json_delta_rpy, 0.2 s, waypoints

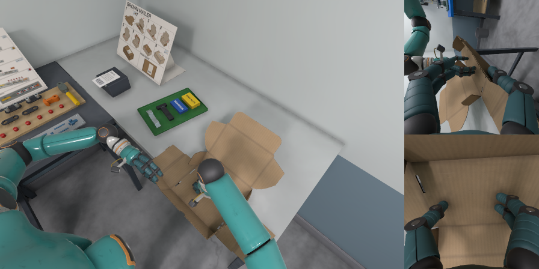R 468 -20 19, 8 2 -100, 0 100 2, 88, tips 0 -53 146, 12 52 147, -12 51 146. L 373 154 73, 12 -94 -33, -4 33 -94, 60, tips 0 39 145, 12 -39 146, -12 -39 146. Base. Camera 240 -182 759, 44 41 -80, 70 -72 2

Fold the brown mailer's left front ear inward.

{"right": {"position": {"x": -0.5, "y": 0.2, "z": -9.1}, "rotation": {"roll": 0.6, "pitch": 0.5, "yaw": 0.0}, "thumb": {"thumb_x": 0.0, "thumb_y": 1.5, "thumb_z": -0.1}, "index": {"index_x": 0.0, "index_y": 4.3, "index_z": 0.1}, "middle": {"middle_x": 0.0, "middle_y": 1.0, "middle_z": -0.1}}, "left": {"position": {"x": 35.5, "y": -38.0, "z": 5.7}, "rotation": {"roll": 0.1, "pitch": -0.1, "yaw": 1.1}, "grip": 0.31, "thumb": {"thumb_x": 0.0, "thumb_y": -8.2, "thumb_z": -0.7}, "index": {"index_x": 0.0, "index_y": 7.2, "index_z": -0.5}, "middle": {"middle_x": 0.0, "middle_y": 7.2, "middle_z": -0.5}}, "base": {"forward": -0.3, "left": 0.1, "turn_left": 0.0}}
